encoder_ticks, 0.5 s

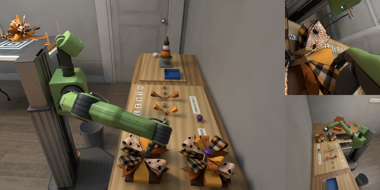R joints -31 126 75 81 27, 482 -389 911, 42 25 -87, -45 89 4, 76, tips 15 1 124, 24 93 125, 7 92 125, -10 41 62. Torso joints 471. Base. Camera 320 -1043 1593, 11 83 -54, 99 -14 0
1692,3486,2901,2972,2356,76,15,1,124,24,93,125,7,92,125,-10,41,62,471,0,0,2048

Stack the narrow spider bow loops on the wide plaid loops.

1690,3485,2903,2968,2354,77,16,0,124,24,92,125,7,93,125,-10,40,66,486,0,0,2048
